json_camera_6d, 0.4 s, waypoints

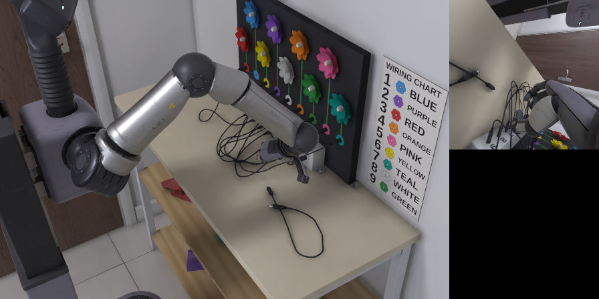R 138 29 1396, 32 26 91, -94 -3 34, 13, tips 14 22 90, 14 58 91, 6 36 62, -8 34 55. Base. Camera 1013, -6 -79 -62
{"arm": {"position": [0.138, 0.029, 1.396], "rotation": [-0.119, 0.964, -0.238, -0.941, -0.033, 0.338], "gripper": 0.013, "thumb": [0.014, 0.022, 0.090], "index": [0.014, 0.058, 0.091], "middle": [0.006, 0.036, 0.062], "ring": [-0.008, 0.034, 0.055]}, "base": [0.000, 0.000, 0.000]}

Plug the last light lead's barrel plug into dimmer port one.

{"arm": {"position": [0.123, 0.090, 1.456], "rotation": [0.173, 0.960, -0.218, -0.975, 0.137, -0.173], "gripper": 0.013, "thumb": [0.014, 0.021, 0.090], "index": [0.014, 0.058, 0.091], "middle": [0.006, 0.036, 0.063], "ring": [-0.008, 0.034, 0.055]}, "base": [0.000, 0.000, 0.000]}
